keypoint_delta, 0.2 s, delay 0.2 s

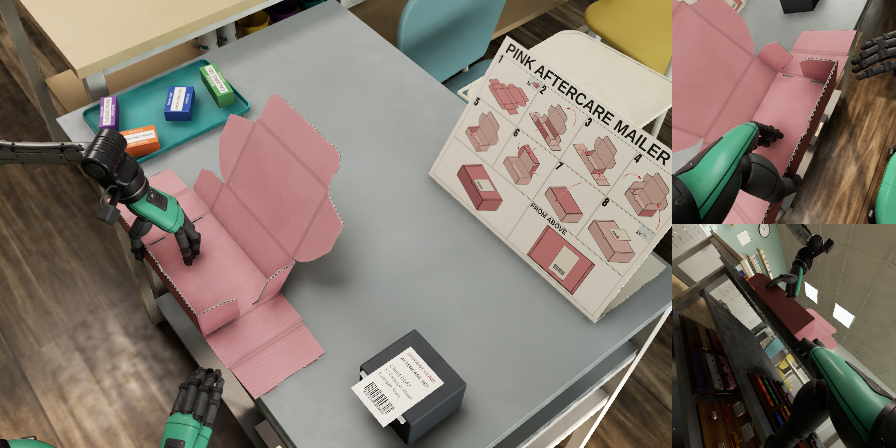R -214 1153 518, 36 71 60, 2 -65 76, 96, tips 15 -37 107, 21 130 107, 4 130 108, -13 131 104, -31 125 83. L -317 1038 776, -31 95 -11, -95 -32 -7, 70, tips 21 -23 125, 21 -106 124, 4 -111 124, -12 -107 122, -28 -104 102. Base. Camera 1895, 0 78 63, 100 0 0

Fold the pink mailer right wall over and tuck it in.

R522487512508496506503491502t500500500i500500500m500501500r500500500l500500500 L504516504484489496491502496t499499500i500500500m499488497r500500500 B500500500
